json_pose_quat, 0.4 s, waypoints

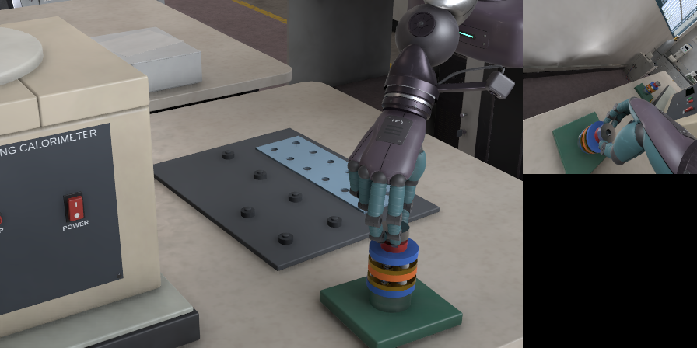R 495 374 127, 0 0 -100, 84 54 0, 28, tips 15 25 124, 24 67 125, 6 67 125, -10 40 61, -21 40 55. Base. Camera 1063 1105 631, -42 -80 -43, -88 47 -1
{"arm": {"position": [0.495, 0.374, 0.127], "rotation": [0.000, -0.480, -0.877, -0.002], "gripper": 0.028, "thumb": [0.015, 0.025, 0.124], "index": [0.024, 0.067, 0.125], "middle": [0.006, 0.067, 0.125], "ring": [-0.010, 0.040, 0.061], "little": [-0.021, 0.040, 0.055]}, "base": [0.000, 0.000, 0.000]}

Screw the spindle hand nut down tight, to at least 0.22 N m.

{"arm": {"position": [0.495, 0.373, 0.126], "rotation": [0.001, -0.523, -0.852, -0.001], "gripper": 0.013, "thumb": [0.019, 0.062, 0.109], "index": [0.021, 0.047, 0.118], "middle": [0.006, 0.047, 0.117], "ring": [-0.010, 0.041, 0.058], "little": [-0.021, 0.040, 0.053]}, "base": [-0.001, -0.001, 0.000]}
